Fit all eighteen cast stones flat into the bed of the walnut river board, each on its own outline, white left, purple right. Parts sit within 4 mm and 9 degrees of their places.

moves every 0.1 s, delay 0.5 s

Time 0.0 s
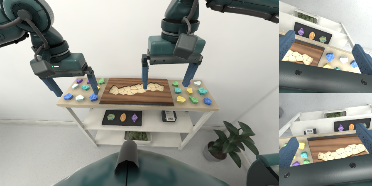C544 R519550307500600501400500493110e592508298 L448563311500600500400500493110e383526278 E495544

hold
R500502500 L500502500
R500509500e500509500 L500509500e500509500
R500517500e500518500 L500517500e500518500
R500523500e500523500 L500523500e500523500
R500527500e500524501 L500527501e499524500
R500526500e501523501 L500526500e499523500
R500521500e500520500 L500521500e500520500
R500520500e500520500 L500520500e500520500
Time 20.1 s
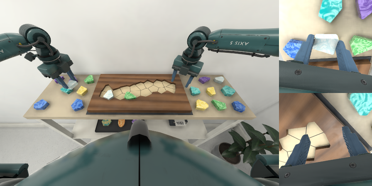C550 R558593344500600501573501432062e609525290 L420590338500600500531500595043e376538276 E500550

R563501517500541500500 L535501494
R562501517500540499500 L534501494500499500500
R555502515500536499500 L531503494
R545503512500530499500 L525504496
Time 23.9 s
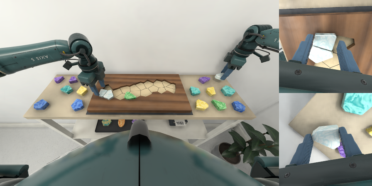C550 R615594359500600501458501409051e615529284 L452594332500600500526500596047e388539291 E500550

R441500489500447500500 L474500511500493500500
R442501490499447500500 L474500511500493500500e493497493
R441501490499446500500 L474500511500493501500e495497493
R441500490500446500500 L473500510500494501500e496499494
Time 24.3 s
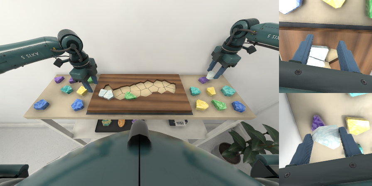C550 R592590355500600501528501404051e615526284 L441593336501600500518500598047e384539287 E500550

R442500490500446501500 L473501510500494500500e495501494
R442500492500447500500 L474500510500493500500e496500495
R441500494500446500500 L474500511500493500500e496500496
R441500494500446500500 L474500511500493500500e497500497
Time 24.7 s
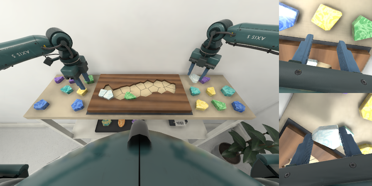C550 R567590351501600501589500454051e609525290 L430594341500600500507500600047e381538284 E500550

R443500494500447500500 L474500510500493500500e497500497
R443500495500447500500 L474500510500494500500e498500498
R441500495500446500500 L474500511500494501500e499500499
R441500494500446500500 L474500511501493501500e499500500
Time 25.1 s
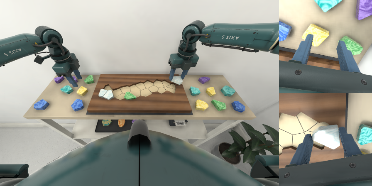C550 R541590348500600501595499532051e597525299 L419594346500600500497500600047e379538282 E500550

R442500494500446500500 L474500510501493500500e500500501
R442499494500446500500 L474500510500493500500e501500502
R441500494500446500500 L474500511500493500500e502500504
R442500495501446501500 L474500511500494500500e503500505
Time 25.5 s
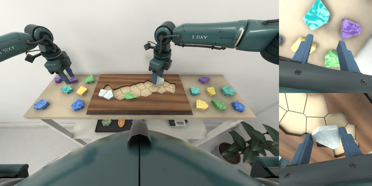C550 R516590345500600501543499590051e580526308 L408594351501600499487501599047e379538281 E500550

R442500495501446501500 L474500511500494501500e504500506
R444501495501447500500 L475501510500493501500e504500507
R449503495500452500500 L477503509500494500500e505500507
R456504495500459500500 L480503508500495500500
